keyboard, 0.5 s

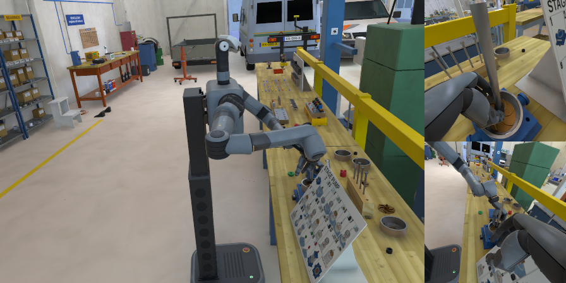R 328 651 1187, -33 91 26, 62 0 79, 24, tips 17 27 124, 25 67 124, 6 67 125, -13 40 66. L 454 818 1395, -26 90 -36, -91 -11 39, 8, tips 17 -29 124, 25 -61 125, 6 -45 64, -14 -43 57. Base. Camera 933, -3 38 92, 100 7 0

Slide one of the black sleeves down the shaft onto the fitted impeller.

L> d1 f11 x1 thumb -2 10 2 index 1 -9 3
